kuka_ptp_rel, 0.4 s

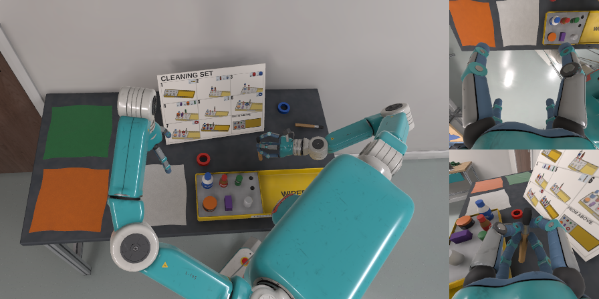R joints 3 70 -50 132 -44 -30 -125, 377 -243 946, 83 47 -29, 12 -66 -74, 13, tips 0 -10 123, 19 0 123, 0 16 123, -14 0 123. L joints 106 45 -61 70 -75 115 -36, 491 174 1302, 0 0 -100, 0 -100 0, 126, tips 0 73 123, 73 0 123, 0 -73 123, -73 0 123. Torso joints 522. Base. Camera 87 436 2167, 27 -41 -87, -75 -66 8

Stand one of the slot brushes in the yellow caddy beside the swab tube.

R: PTP_REL {A1 -6.07, A2 -8.29, A3 4.06, A4 -1.73, A5 -19.50, A6 11.56, A7 4.50}
R: GRIP(0.0)
L: PTP_REL {A1 0.01, A2 0.02, A3 0.02, A4 0.07, A5 0.02, A6 0.00, A7 0.05}
